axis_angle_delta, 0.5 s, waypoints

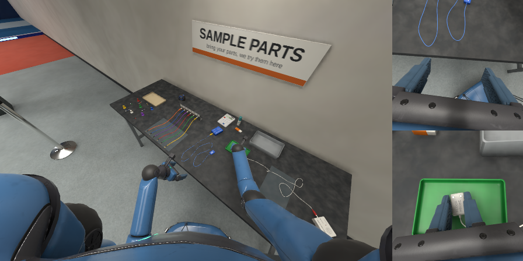R 689 -251 824, 59 -25 -77, -39 -92 0, 25. L 420 143 934, 47 -39 -79, -65 -76 0, 93. Base. Camera 107 9 1667, 65 7 -76, 11 -99 0

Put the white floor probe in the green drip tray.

right position: -0.1 0.1 0.5; rotation: 0.08 0.99 -0.14 0.2; gripper: 4.6
left position: 0.0 0.0 0.0
base: 0.0 0.0 0.0
